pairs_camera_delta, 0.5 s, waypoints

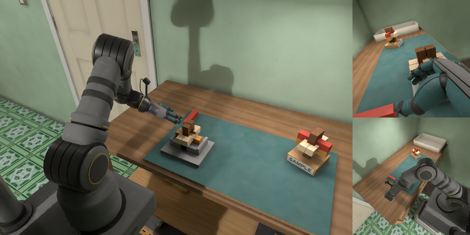R -3 -13 948, 71 15 69, 53 55 -65, 46, tips 13 10 104, 18 69 105, 3 69 106. Base. Camera 1462, -4 -81 -58

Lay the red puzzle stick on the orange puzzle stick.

position x=+40 y=+19 z=+53 rotation rx=-10.5 ry=-24.6 rz=-14.8 grip=+1 thumb thumb_x=+0 thumb_y=+0 thumb_z=+0 index index_x=+0 index_y=+0 index_z=+0 middle middle_x=+0 middle_y=+0 middle_z=+0
